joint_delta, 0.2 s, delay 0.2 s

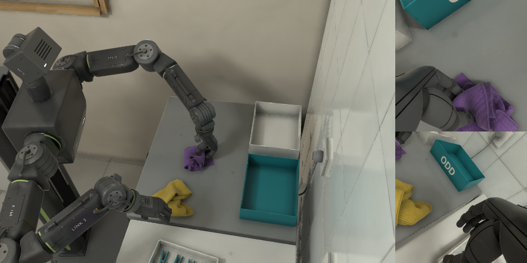R joints 99 92 -89 133 75 -66 36, 418 -322 132, 0 0 -100, 99 15 0, 44, tips 12 11 104, 18 67 105, 3 68 106, -10 68 102, -23 70 92. L joints 102 6 -120 66 114 -65 55, 546 -18 29, -56 -6 -83, -83 2 56, 11, tips 13 -27 105, 18 -51 105, 4 -51 105, -11 -50 103, -24 -50 92. Torso joints 658. Base. Camera 617 -898 1160, -5 66 -75, 100 1 -6

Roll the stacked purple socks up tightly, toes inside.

R500499500499500500500501t500500500i500500500m500500500r500500500l500500500 L538538485677246602717517t500512500i500489500m500490500r501490499l500488500 B500500500
